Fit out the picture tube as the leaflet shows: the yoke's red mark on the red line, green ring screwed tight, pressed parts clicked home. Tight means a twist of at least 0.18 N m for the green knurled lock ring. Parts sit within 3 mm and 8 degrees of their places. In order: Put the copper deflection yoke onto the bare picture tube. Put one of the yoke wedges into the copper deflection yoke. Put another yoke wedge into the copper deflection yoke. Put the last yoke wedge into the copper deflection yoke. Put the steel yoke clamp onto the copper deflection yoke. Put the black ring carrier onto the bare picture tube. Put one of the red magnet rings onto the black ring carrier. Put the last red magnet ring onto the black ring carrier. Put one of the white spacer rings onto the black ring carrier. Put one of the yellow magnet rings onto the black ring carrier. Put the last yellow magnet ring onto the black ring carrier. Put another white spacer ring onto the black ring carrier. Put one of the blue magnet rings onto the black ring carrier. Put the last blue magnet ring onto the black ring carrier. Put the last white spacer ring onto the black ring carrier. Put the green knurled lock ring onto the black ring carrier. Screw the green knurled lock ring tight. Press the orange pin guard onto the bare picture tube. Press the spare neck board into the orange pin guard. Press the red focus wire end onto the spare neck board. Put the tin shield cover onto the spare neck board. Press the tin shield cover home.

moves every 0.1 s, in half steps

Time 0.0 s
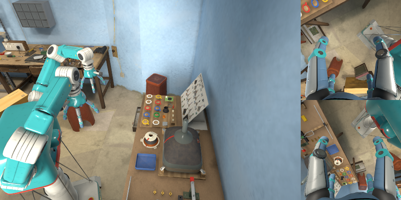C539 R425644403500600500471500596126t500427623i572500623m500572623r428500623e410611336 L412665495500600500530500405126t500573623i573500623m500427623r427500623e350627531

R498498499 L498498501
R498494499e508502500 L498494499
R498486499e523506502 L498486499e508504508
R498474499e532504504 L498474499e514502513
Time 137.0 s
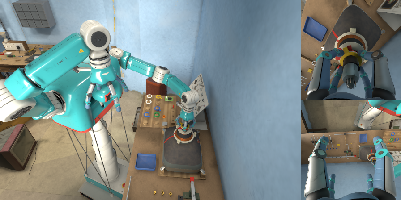C539 R469594372500600500581500559126t500427623i572500623m500572623r428500623e410574346 L555697435499600500524500597050t500532623i531500623m500468623r468500623e521648498

hold
L498486501t500505500i506500500m500495500r495500500
L498462501500504500500t500505500m500495500r495500500
L499432502500508500500i506500500m500495500
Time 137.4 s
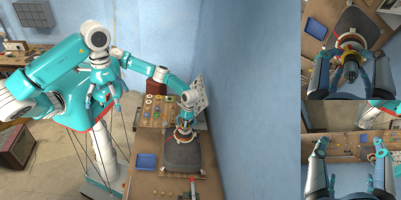C539 R469594372500600500581500559126t500427623i572500623m500572623r428500623e410574346 L555694434499600500525500597059t500536623i535500623m500464623r464500623e522647498

L496404509500514500500r497500500
L492406531500520500500t500501500
L482448575500522500500e527480586
L477494609500522500500e526492632
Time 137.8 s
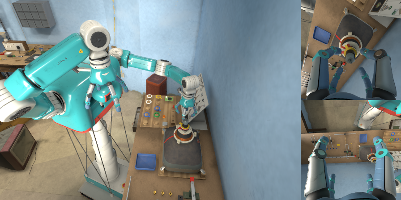C539 R469594371500600500581500559126t500427623i572500623m500572623r428500623e410574346 L554678442500600500538500592063t500538623i538500623m500462623r462500623e526639508

L472528623500522500500e514508641
L471544619499520502500e499526631
L470552615501520502500
L472552613501522502500
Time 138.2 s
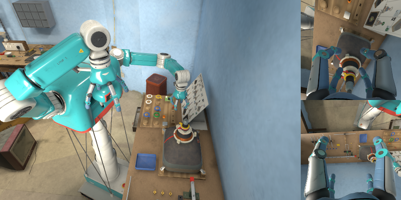C539 R469594371500600500581500559126t500427623i572500623m500572623r428500623e410574346 L548686468500600500552500585063t500538623i538500623m500462623r462500623e526643537

L474554612501522502500
L474554612500522500500
L474552612500522500500
L472554613500522500500
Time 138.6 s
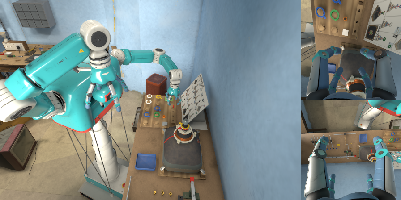C539 R469594372500600500581500559126t500427623i572500623m500572623r428500623e410574346 L543699494499600500566500575063t500538623i538500623m500462623r462500623e518646562

L474554612500522500500e439500592
L474554612501522502500
L474554612501520502500
L474552612500520500500
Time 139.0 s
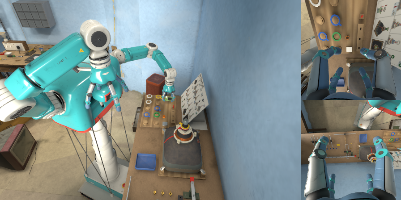C539 R469594372500600500581500559126t500427623i572500623m500572623r428500623e410574346 L537712519499600500578501563063t500538623i538500623m500462623r462500623e504643581

L474554612500522500500
L474554612500522500500
L474554614500522500500
L474554612500522500500
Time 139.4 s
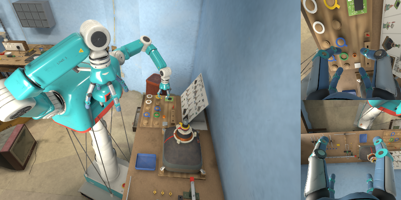C539 R469594372500600500581500559126t500427623i572500623m500572623r428500623e410574346 L531724544499600500587501549063t500538623i538500623m500462623r462500623e492634592

L474554612500522500500
L474554612500522500500
L474552612500522500500
L473556610500522500500
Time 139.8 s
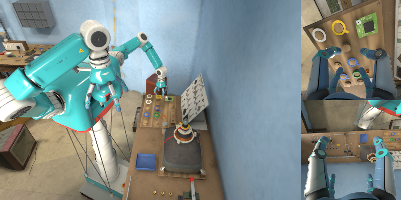C539 R469594372500600500581500559126t500427623i572500623m500572623r428500623e410574346 L526737569499600500594501534063t500538623i538500623m500462623r462500623e485630596

L477560601500522500500
L481562586500520500500
L487560553500516500500
L493548520500512500500
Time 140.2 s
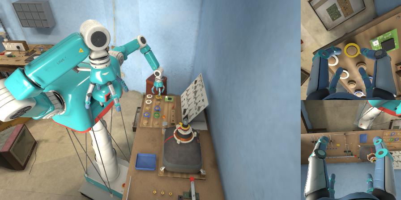C539 R469594372500600500581500559126t500427623i572500623m500572623r428500623e410574346 L522751587499600500598501520063t500538623i538500623m500462623r462500623e483637597

L497524505
hold
hold
L499498498
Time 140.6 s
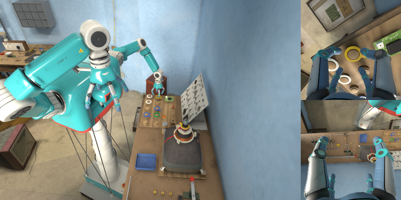C539 R469594372500600500581500559126t500427623i572500623m500572623r428500623e410574346 L522754587499600500598501518063t500538623i538500623m500462623r462500623e483640597

hold
L502504499
L506518498500502500500
L507530496500504500500
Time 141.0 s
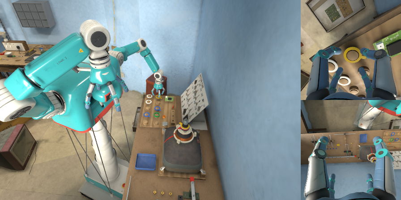C539 R469594372500600500581500559126t500427623i572500623m500572623r428500623e410574346 L522756587499600500598501517063t500538623i538500623m500462623r462500623e483643597

L503532497
L502524499
L500510500
hold
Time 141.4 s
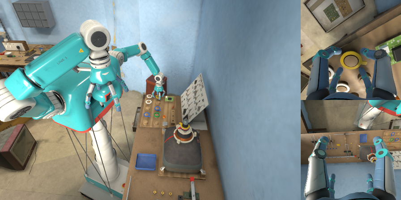C539 R469594372500600500581500559126t500427623i572500623m500572623r428500623e410574346 L523762586499600500599501516063t500538623i538500623m500462623r462500623e483648596

hold
L500498500t500496500i495500500m500505500r505500500
hold
Lt500496500m500505500
Lt500496500i495500500m500505500r504500500
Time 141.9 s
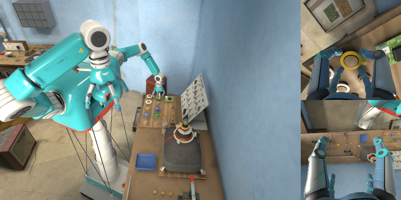C539 R469594372500600500581500559126t500427623i572500623m500572623r428500623e410574346 L523762586499600500599501516056t500535623i534500623m500466623r465500623e483648596

Lt500496500i495500500m500505500r504500500
Lt500496500r504500500
Lt500499500
Lt500495499i493500498m500508498r508500498
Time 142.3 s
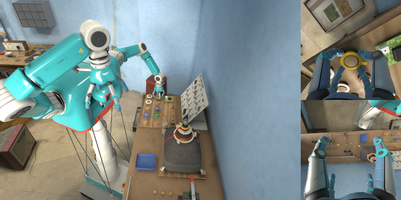C539 R469594372500600500581500559126t500427623i572500623m500572623r428500623e410574346 L523762586499600500599501516049t500531623i531500623m500469623r468500623e483648596

Lt500494498i490500497m500511497r510500497
Lm500510497
hold
Lr508500498
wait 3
L500498500
hold
hold
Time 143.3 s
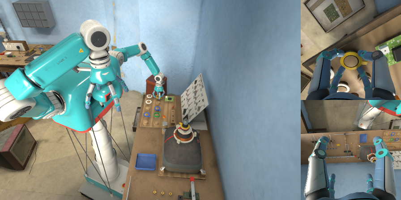C539 R469594372500600500581500559126t500427623i572500623m500572623r428500623e410574346 L523762586499600500599501516047t500531622i530500623m500471623r470500623e483648596

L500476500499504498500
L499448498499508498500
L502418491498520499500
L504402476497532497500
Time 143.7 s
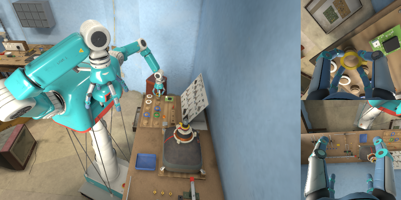C539 R469594372500600500581500559126t500427623i572500623m500572623r428500623e410574346 L524752586500600499600500508047t500531622i530500623m500471623r470500623e483639597

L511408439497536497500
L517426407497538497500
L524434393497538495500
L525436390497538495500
